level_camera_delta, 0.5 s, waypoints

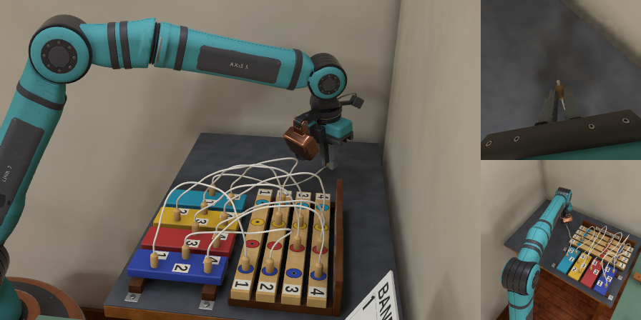R 212 596 1231, 13 99 11, 65 0 -76, 13. Base. Camera 642, 0 43 90, 100 0 0

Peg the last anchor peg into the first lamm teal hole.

R470425468478481522487 B500500500
